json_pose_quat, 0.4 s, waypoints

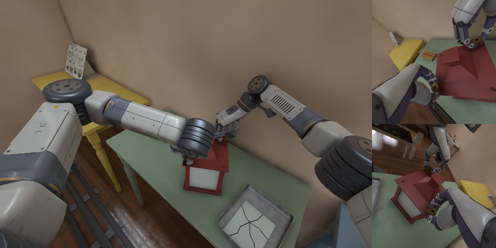R 615 57 972, 0 0 -100, -50 87 0, 15, tips 16 32 124, 23 63 126, 6 61 124, -10 43 56, -22 41 51. L 465 156 971, 0 0 -100, -77 -64 0, 16, tips 14 -32 124, 24 -63 125, 6 -62 125, -10 -43 55, -22 -41 50. Base. Camera 130 32 1408, 73 28 -62, 36 -93 0
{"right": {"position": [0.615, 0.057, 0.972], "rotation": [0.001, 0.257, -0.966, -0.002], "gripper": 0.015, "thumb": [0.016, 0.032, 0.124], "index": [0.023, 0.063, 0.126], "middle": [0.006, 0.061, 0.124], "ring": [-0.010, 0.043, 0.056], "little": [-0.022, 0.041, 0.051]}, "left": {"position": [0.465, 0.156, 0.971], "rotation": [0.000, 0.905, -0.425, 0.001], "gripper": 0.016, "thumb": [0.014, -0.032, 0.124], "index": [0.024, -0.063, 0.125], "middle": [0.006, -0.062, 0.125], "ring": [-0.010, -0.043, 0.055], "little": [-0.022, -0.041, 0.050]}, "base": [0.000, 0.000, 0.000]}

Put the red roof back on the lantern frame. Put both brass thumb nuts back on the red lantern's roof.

{"right": {"position": [0.615, 0.055, 0.972], "rotation": [0.001, 0.021, -1.000, 0.002], "gripper": 0.001, "thumb": [0.017, 0.055, 0.116], "index": [0.021, 0.048, 0.120], "middle": [0.005, 0.052, 0.120], "little": [-0.021, 0.041, 0.051]}, "left": {"position": [0.465, 0.156, 0.969], "rotation": [0.000, 0.780, -0.626, 0.002], "gripper": 0.001, "thumb": [0.018, -0.055, 0.116], "index": [0.022, -0.049, 0.120], "middle": [0.006, -0.053, 0.121], "ring": [-0.010, -0.042, 0.056]}}
